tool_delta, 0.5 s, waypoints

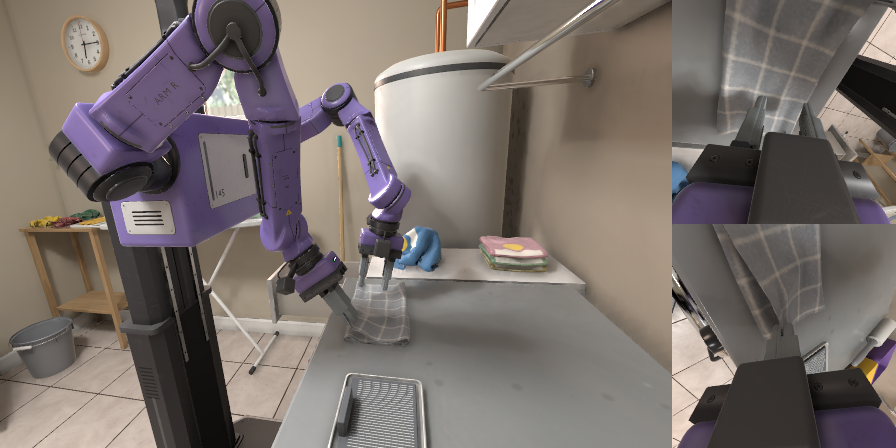R 5 323 532, 55 82 -14, 80 -57 -19, 2. L 68 318 663, -21 98 -1, -98 -21 2, 45. Base. Camera 1222, -2 25 97, 100 6 0

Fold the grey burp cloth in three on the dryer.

R501489504480500500498 L488502480513502463500 B500500500
